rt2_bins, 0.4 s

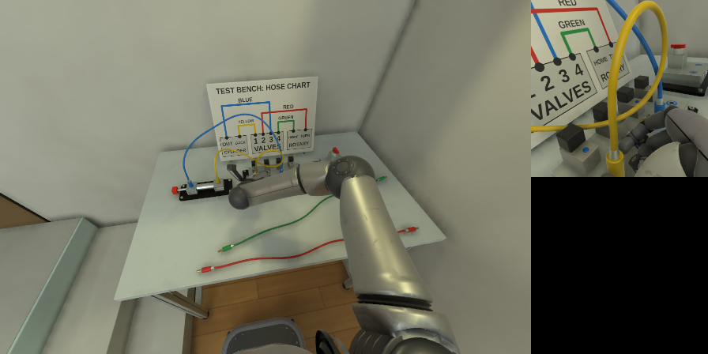R 618 -53 50, 79 18 -59, 23 -97 1, 13, tips 14 22 90, 14 57 91, 6 37 62, -9 34 56. Base. Camera 129 -13 580, 66 -10 -74, -15 -99 0

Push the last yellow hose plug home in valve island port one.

0 128 128 128 129 128 127 239 128 132 128 128 123 128 128 128 128 128 128 128 128 128 128
